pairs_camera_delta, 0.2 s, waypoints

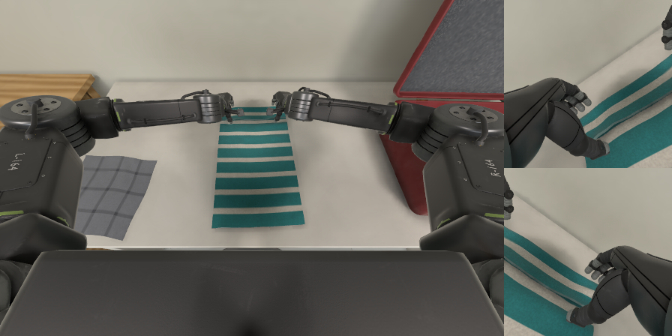R 86 -210 652, -18 26 95, -3 -97 26, 56, tips 13 5 105, 18 74 105, 3 74 105, -11 74 102, -23 76 91. L -78 -205 650, 16 25 96, 3 97 -26, 56, tips 13 -5 105, 18 -74 105, 3 -74 106, -10 -75 102, -22 -73 92. Base. Head 0 60. Camera 1284, 0 -50 -87

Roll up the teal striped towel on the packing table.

R: position x=+5 y=-8 z=+0 rotation rx=-8.3 ry=-0.1 rz=-0.2 grip=+1 thumb thumb_x=+0 thumb_y=+0 thumb_z=-1 middle middle_x=+0 middle_y=+0 middle_z=+0 ring ring_x=+0 ring_y=-1 ring_z=+0 little little_x=+0 little_y=+0 little_z=+0 | L: position x=-6 y=-8 z=+0 rotation rx=-8.0 ry=+0.5 rz=-0.2 grip=+1 thumb thumb_x=+0 thumb_y=+0 thumb_z=+0 middle middle_x=+0 middle_y=+0 middle_z=+0 ring ring_x=+0 ring_y=+0 ring_z=+0 little little_x=-1 little_y=-3 little_z=-1 | head pan=-0.1 tilt=+0.0
